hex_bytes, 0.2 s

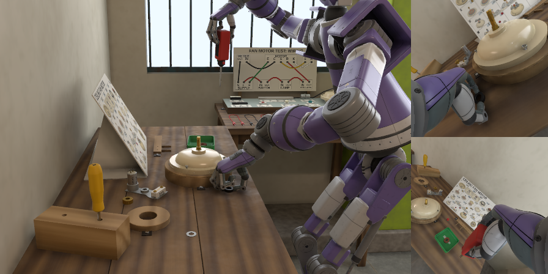R 60 116 1614, -1 100 0, -95 -1 -32, 36, tips 15 13 124, 22 63 125, 4 66 124, -10 43 55. L 71 512 1137, -3 100 0, 100 3 6, 12, tips 17 -27 106, 18 -64 108, 6 -44 70, -10 -40 62. Base. Camera 509, 0 29 96, 100 -1 0

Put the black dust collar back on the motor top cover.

800800800800800800C708008008008008008008008008008008008007FE7FE7E6800800800FFF8008008008008008008007FF7EA8007FF7EA800800800
